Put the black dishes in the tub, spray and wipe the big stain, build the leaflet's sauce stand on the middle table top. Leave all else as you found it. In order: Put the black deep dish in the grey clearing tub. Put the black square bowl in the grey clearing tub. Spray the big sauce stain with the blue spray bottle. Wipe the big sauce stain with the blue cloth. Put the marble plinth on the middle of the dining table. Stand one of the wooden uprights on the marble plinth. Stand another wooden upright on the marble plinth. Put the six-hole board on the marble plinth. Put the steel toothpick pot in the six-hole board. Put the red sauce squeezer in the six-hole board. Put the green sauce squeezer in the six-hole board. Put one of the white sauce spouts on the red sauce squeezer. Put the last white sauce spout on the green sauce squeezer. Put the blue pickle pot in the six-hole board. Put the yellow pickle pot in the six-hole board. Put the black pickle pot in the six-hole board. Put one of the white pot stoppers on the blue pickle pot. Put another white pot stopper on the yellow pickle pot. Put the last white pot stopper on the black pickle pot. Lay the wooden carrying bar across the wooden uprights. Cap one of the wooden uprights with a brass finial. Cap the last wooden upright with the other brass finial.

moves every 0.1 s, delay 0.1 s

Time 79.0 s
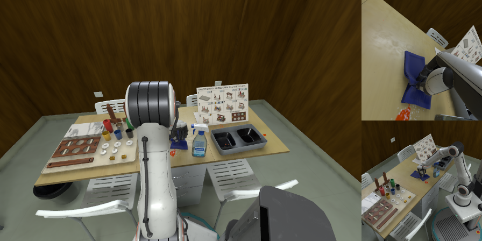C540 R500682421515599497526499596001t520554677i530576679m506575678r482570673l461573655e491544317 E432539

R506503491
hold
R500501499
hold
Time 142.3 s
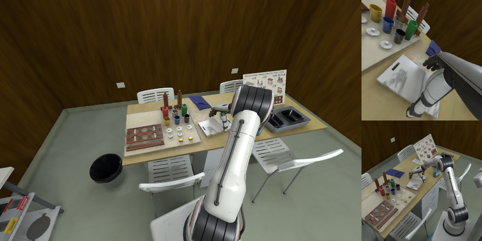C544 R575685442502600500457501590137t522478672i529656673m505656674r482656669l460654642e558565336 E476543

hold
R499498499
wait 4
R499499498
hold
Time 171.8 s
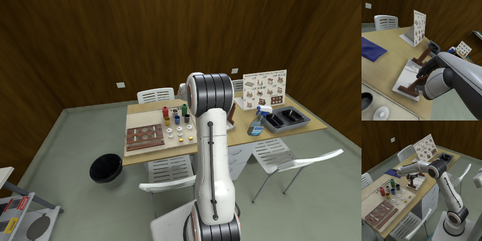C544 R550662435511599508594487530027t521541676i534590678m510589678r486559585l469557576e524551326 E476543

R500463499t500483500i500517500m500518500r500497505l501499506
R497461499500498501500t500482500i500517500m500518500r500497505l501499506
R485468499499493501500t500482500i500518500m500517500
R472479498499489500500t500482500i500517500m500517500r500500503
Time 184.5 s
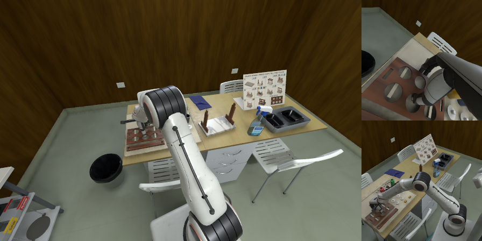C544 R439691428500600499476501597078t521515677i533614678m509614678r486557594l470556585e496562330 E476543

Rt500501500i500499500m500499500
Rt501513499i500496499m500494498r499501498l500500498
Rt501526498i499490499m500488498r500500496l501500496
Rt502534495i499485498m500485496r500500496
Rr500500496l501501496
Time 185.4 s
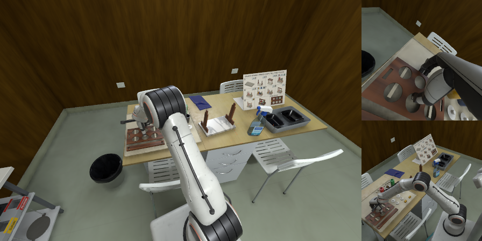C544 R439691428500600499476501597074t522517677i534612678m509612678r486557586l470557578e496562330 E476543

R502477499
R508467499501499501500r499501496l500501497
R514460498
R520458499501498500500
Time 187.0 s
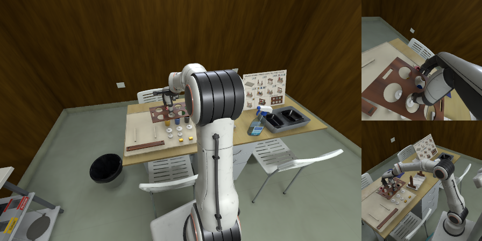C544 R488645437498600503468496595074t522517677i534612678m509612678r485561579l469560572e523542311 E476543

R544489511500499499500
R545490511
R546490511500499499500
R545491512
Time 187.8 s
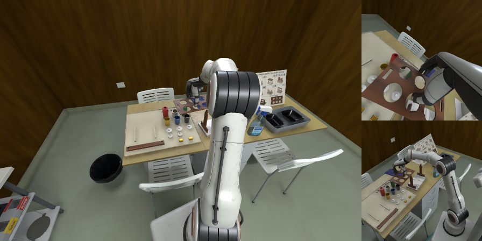C544 R528638448498600503465497594074t522517677i534612678m509612678r485561579l469560572e534545318 E476543

R544497512499499499500
R544499512
R544501511499500499500
R540506508499499499500
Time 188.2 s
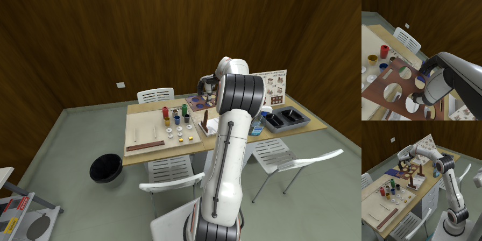C544 R548637454499600501464498593074t522517677i534612678m509612678r485561579l469560572e541550325 E476543

R533511506498500499500
R518516502
R505516500500500499500
R499510498
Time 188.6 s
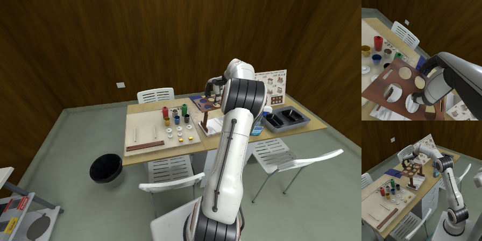C544 R559643456499600499464501593074t522517677i534612678m509612678r485561579l469560572e547557331 E476543

hold
hold
hold
hold
hold
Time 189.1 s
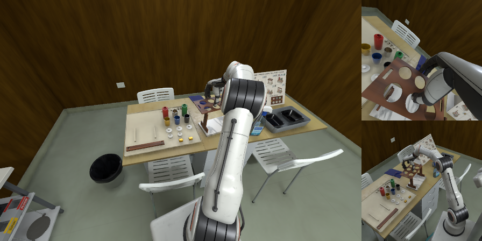C544 R559645456500600499463501593074t522517677i534612678m509612678r485561579l469560572e547557331 E476543

hold
R499498498
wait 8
R508499496t501533495m500483496
R518500494
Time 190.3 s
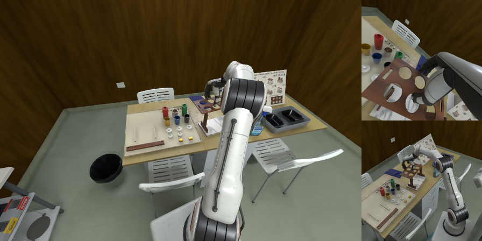C544 R559645456500600499463501593074t522517677i534612678m509612678r485561579l469560572e547557331 E476543

R523500493500499499500
R521500493499499499500
R517500494
R512502495
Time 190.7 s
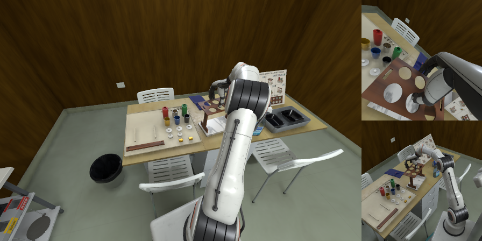C544 R568646454501600499463502593074t521517677i534612678m509612678r485561579l469560572e550557331 E476543

R506505496
R500506498
R499505499
R499504499
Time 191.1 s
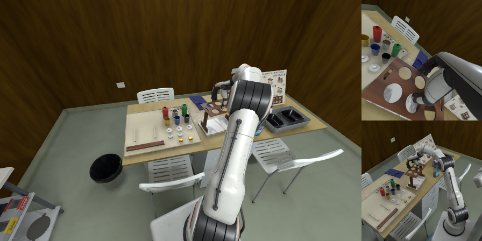C544 R571648453501600498463502593074t521517677i534612678m509612678r485561579l469560572e552558331 E476543

hold
hold
hold
hold
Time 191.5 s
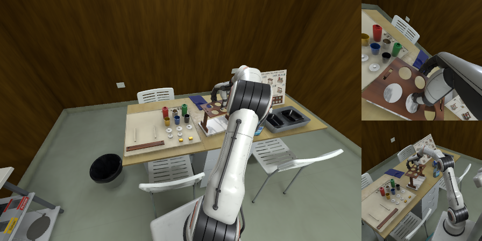C544 R571650453501600498463502593074t521517677i534612678m509612678r485561579l469560572e552558332 E476543

R499502499497500499500
R499506500494500497500
R499506501494500497500
R499503500496500498500
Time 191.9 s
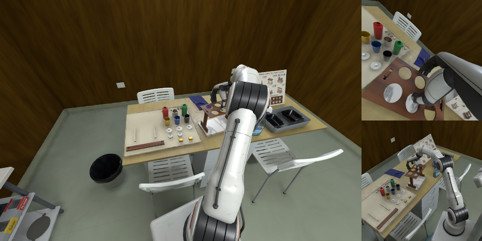C544 R571652453504600493463508592074t521517677i534612678m509612678r485561579l469560572e552560334 E476543

R499503499497500499500
R499504499497500499500
R500504498498500499500
R500502496499500499500
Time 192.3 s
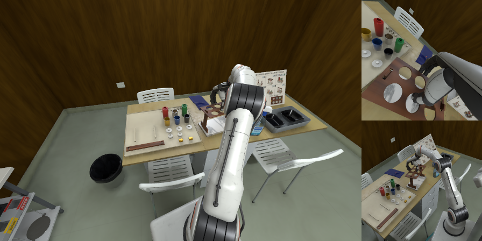C544 R571654453505599488463514592074t521517677i534612678m509612678r485561579l469560572e552563337 E476543

R501501495
R501501496t503533495i498484498
R500502497502500501500
R500502498505500502500
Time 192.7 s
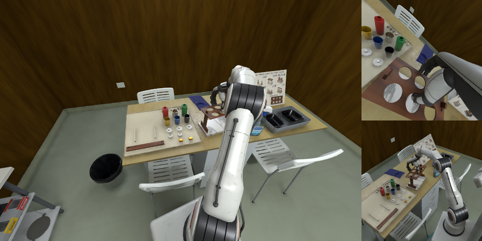C544 R572655452506599487463514592074t521517677i534612678m509612678r485561579l469560572e552563336 E476543

R500503498507500503500
R500503497508500503500
R500502498506500502500
hold
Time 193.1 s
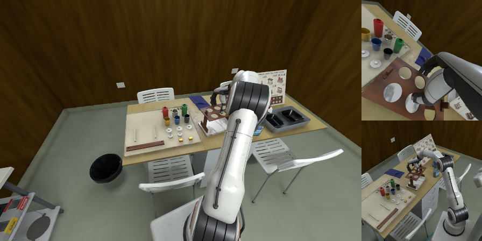C544 R571657452502600497463503593074t522517677i533612678m509612678r485561579l469560572e552560333 E476543

hold
hold
R499509498
R499520498
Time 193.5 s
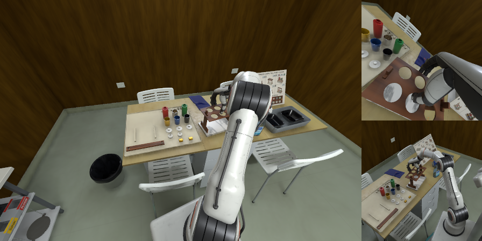C544 R571658452501600499463502593074t522517677i533612678m509612678r485561579l469560572e553560333 E476543

R499527499
R500526499
R500527498
R500526498
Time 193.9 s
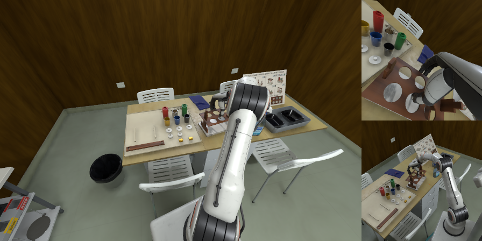C544 R571670452501600498463502593074t522517677i533612678m509612678r485561579l469560572e554563336 E476543

R499523499
R499519499
R500513499
R500509498
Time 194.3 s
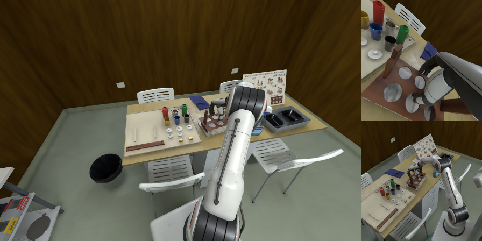C544 R571681452501600498463502593074t522517677i533612678m509612678r485561579l469560572e555567339 E476543

R500504498
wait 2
Rt500517498i499492499m500491498
Rt500501500i500500501m500499500
Rt500499500i500501500m500501500
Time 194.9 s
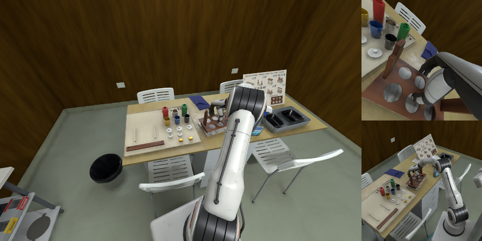C544 R571682452501600499463502593075t522516677i533612678m509612678r485561579l469560572e555568339 E476543

Rt500499500i500502500m500502500
Rt500499500i500502499m500502500
Rt500498500i500502500m500502500
Rt500494500i500507500m500508500r500498505l501498505
Rt500496500i500506500m500507500l500498505
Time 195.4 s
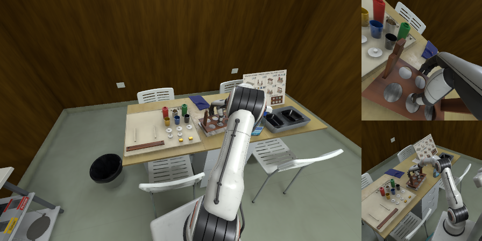C544 R571683452501600498463502593080t522514677i533615678m509615678r485561579l469560572e555568339 E476543

Rt500499500r500497510l501497508
Rr500499506l500499505
R499492499r500500505l500500504
R499479499m499500500r500500503l501500502
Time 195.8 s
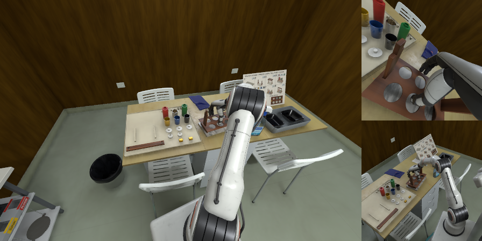C544 R571683452501600498463502593089t522511677i534621678m509622678r486558588l469556580e555568340 E476543

R500472499r500500503l501500502
R500474499r500500503l501500502
R500483499r500499502l501500502
Rr500499502
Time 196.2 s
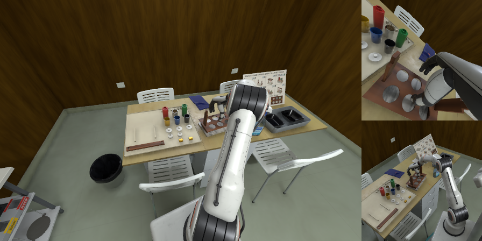C544 R571673452501600499463502593089t522511677i534621678m509622678r486558592l469556583e554564337 E476543

Rl501499501
R499499499
Rl500499501
Ri500502500m500498500
Rt499494501i497508502m499484497
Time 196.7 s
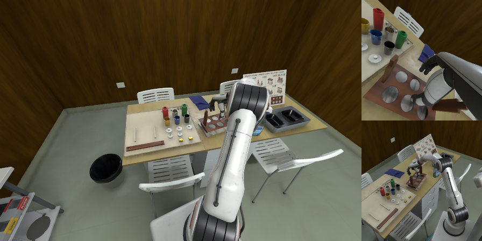C544 R571671452501600498463502593089t522511677i534621678m509622678r486557594l470555584e554564336 E476543

Rt500484501i493518501m498453471
Rt500477499i491520499m500446444
Rt500480498i491517497m502463437
Rm502487459
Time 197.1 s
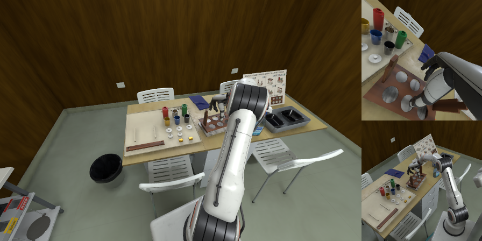C544 R571671452501600498463502593090t521496678i527639679m507575648r486557594l469555585e554564336 E476543

hold
Ri499501500m500499495
hold
hold
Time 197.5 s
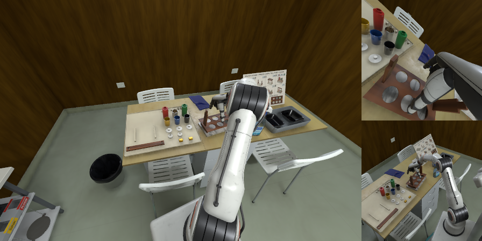C544 R571671452501600498463502593099t521485675i521648676m509562607r486557594l469555585e554564336 E476543

R491494503501498500500t500505501i500496501
R480488507501497501500t500510501i500492501
R470484509501495501500t500513501i500489501
R465483510502494501500t500513500i500493499
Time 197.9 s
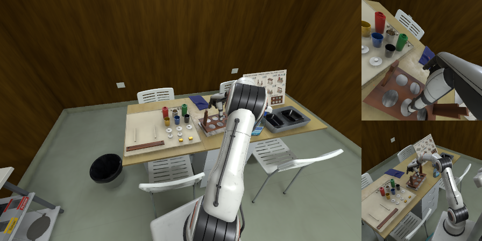C544 R567669454501600499460501592089t521490676i521639679m509562606r486557594l469555585e552563337 E476543

R461482512502494501500t500512500i500496498
R460484511502494501500t500512500i500495499
R459487509502494501500t500513500i500490500
R458489509501493501500t500512500i500489500
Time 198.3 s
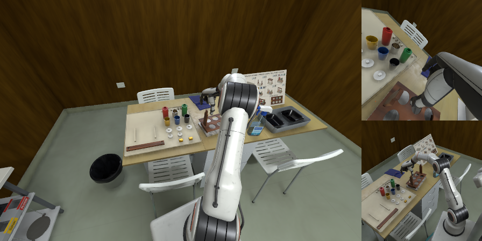C544 R551663459500600501452499588069t521506677i521630678m509562606r486557594l469555585e547563338 E476543

R458491508501494501500t500510500i500489500
R457495507501494501500t500503500i500489500
R457497507501494501500t500502500i500496500
R457501507501495501500t500502500i500495500
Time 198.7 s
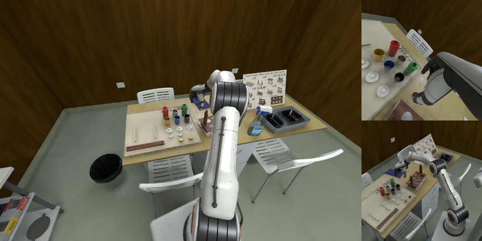C544 R532659463499600503444497583049t521518677i521616678m509562606r486557594l469555585e541563340 E476543

R457506506500495501500t500503500
R457509506500495501500t500502500i500496500m500500499
R459513507500496500500t501512499i501487499m500500496r500500497l501501497
R461517508500496500500t500503500i500496500m500500499r500500499l501500500
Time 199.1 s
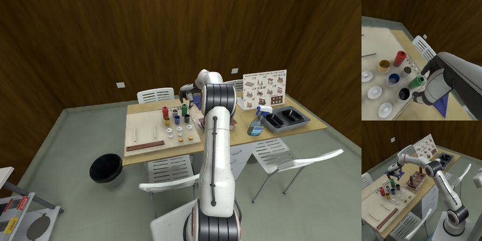C544 R513662466498600502437497578045t521520677i522611678m509562606r486557594l469555585e534567344 E476543

R466519508500497500500t500499500i500503500m500500501r500500501
R471519508499498499500r500500502
R479515507500498499500
R487510505500499500500
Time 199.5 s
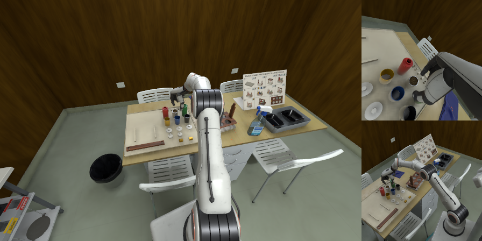C544 R497670470500600500433500575042t522523677i522610678m509562605r486557594l470555585e528576350 E476543

R494504501
hold
hold
hold
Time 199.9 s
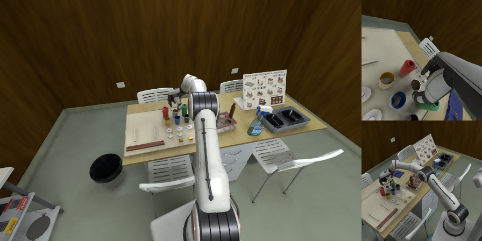C544 R493673471500600499433500574044t521522677i522611678m509562605r486557594l470555585e526579351 E476543

hold
R500499500
R500500500t500505500i500497500
R500509498t500507500i500495500
R501517497
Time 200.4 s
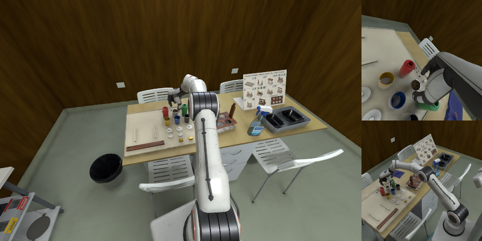C544 R494673471500600500433500574043t521523677i522611678m509562605r486557594l470555585e526579352 E476543

R501519498t500505500i500495500
R501515498t500504500i500495500
R500508498t500504500i500495500
R500501499t500504500i500495500
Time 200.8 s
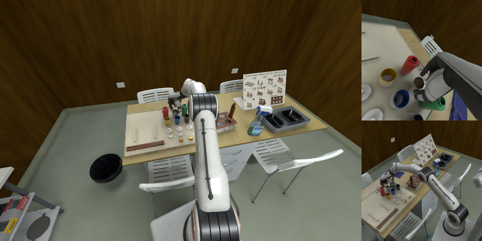C544 R494681471500600500433500574032t522530677i522604678m509562605r486557594l470555585e526581353 E476543

Rt500504500i499495500
Rt500504500i499495500
Rt500504500i499494500
Rt500500499i500498500
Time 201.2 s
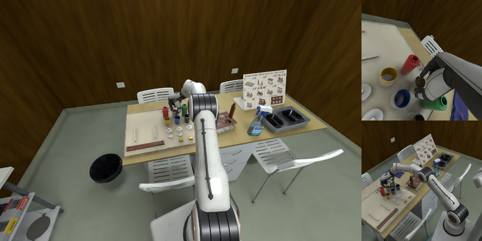C544 R494681471500600500433500574025t521534677i521599678m509562605r486557594l470555585e526582353 E476543

Rt500506499i501492498m500500498r500500498l500501499
Rt501514497i502485496m500499495r500500496l501500496
Rt501519496i502481495r500500496
R501496499i502483496m500500495r500500496l501501496
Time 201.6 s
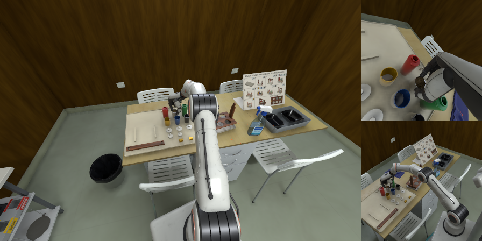C544 R494682471500600500433500574023t521535676i522596678m509562603r486557592l470556583e526582353 E476543

R501485498t501520496i502482496m500500495r500500496l501501496
R503471497r500500496
R508458493501500499500m500500496r500501496l500501497
R514453488i503481495m500500496r500501496l500501497
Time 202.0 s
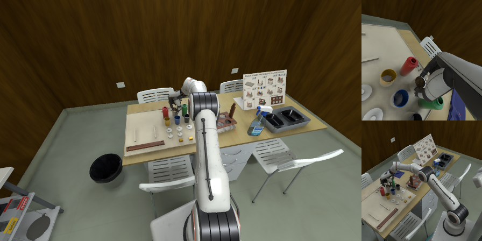C544 R494676470500600500433500574022t521536677i521597678m509561597r486557587l470556578e526578351 E476543

R518451484500499499500
R520452484499499498500m500501496r500501496l500501497
R524455485499500497500
R529459485
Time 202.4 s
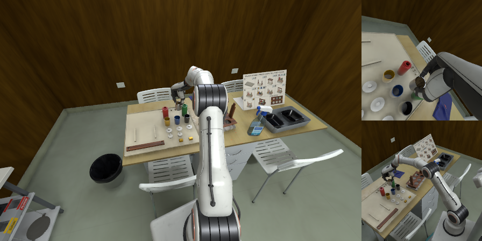C544 R502655465502600501432500574022t521536677i522597678m509562592r486558583l470558575e529566343 E476543

R536467486500500498500m500502498r499502498l500501498
R543475487501500497500
R548489488500500497500
R551501491500500497500r500502499
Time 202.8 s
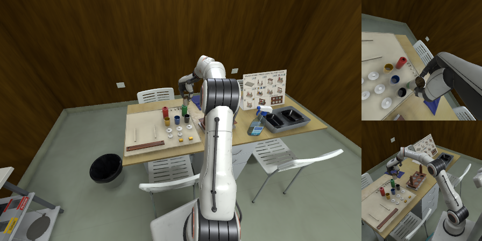C544 R517640459505600503433501574023t521536677i522597678m509564589r486560580l469559572e534558335 E476543

R550512493501499497500
R548519494502499497500
R546523495502500498500
R545524495502501498500
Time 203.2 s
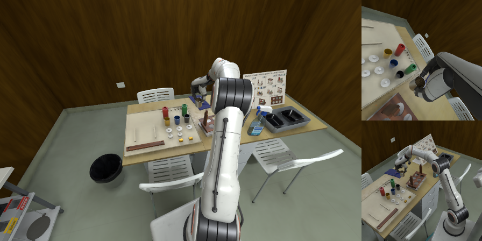C544 R539645457509599505432502574023t521536677i522597678m509564589r486561579l469559572e541557333 E476543

R545524493502500498500
R544523490503500498500
R542520488503500498500
R536517487503500498500
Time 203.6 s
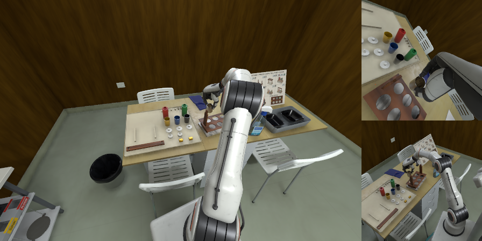C544 R560656454511599509433501574023t521536677i522597678m509564589r486561579l469559572e549560334 E476543

R522518490
R507518495
R499511499
hold
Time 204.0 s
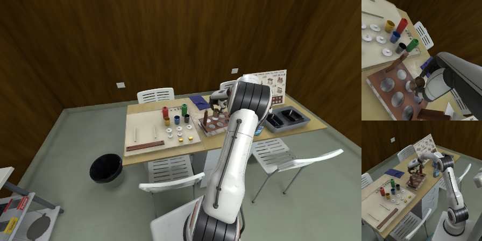C544 R570664451512599511433500574023t521536677i522597678m509564589r486561579l469559572e553561334 E476543

R499497499
hold
hold
R499502498
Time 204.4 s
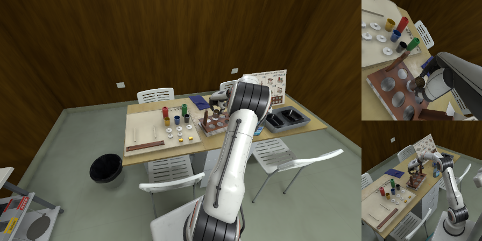C544 R570665451513599511433500574023t521536677i522597678m509564589r486561579l469559572e553561334 E476543

R499505497499500499500
R499505497
R498503498
R498502497499500501500
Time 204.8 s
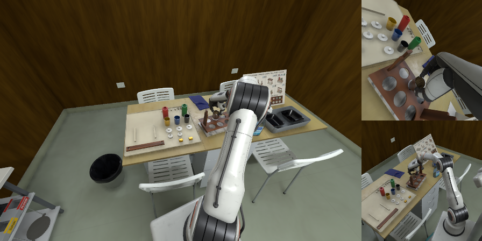C544 R570668451514599510433502574023t521536677i522597678m509564589r486561579l469559572e553562334 E476543

R499503498498500502500
R502504501496500505500
R505505504494500507500
R507507505494500508500
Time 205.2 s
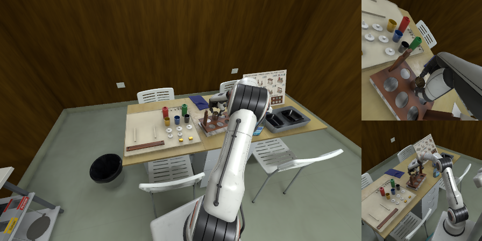C544 R570670451508599505432502574023t521536677i522597678m509564589r486561579l469559572e555564337 E476543

R506510504494500507500
R503513501
R500514499
R499511498
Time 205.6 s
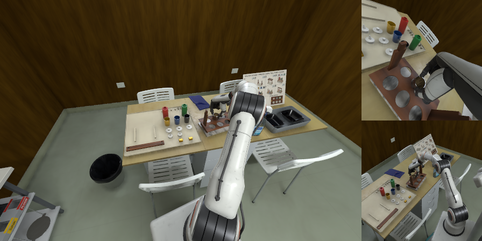C544 R571675452501600498432502574023t521536677i522597678m509564589r486561579l469559572e559574343 E476543

R499507499t502518495
R500503499
R500501499
R500501499500500500500
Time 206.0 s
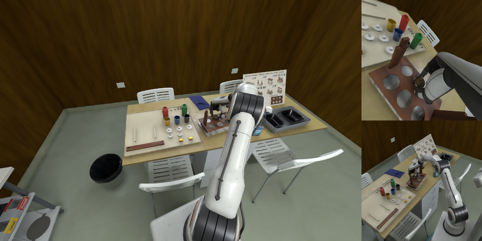C544 R571678452501600499432501574023t522536676i522596678m509564589r486561579l469559572e560575344 E476543

hold
Rt501515497i501487497
R500500498t500505499i500496499
R500499498t500499500i500501500
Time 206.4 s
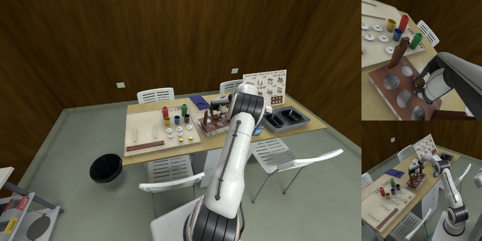C544 R571678452500600499432501574024t522535676i522596678m509564589r486561579l469559572e560576344 E476543

R500499499t500499500i500501500
Rt500498500i500502500
Rt500498500i500503500
R499497499t500495500i500507500m500499503r500499502l500499502
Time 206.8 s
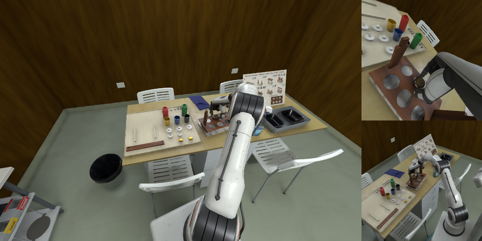C544 R572678452500600499432501574027t521532677i522598678m509564589r486561579l469559572e560576344 E476543

R499487499t500490500i500514500m500499508l501496504
R497476499t500489500i500514500m500499508r500497508l500499506
R484473502t500493500i500508500m500500509r500498506l502497506
R469478505i500502500m500499508r500496506l501499507
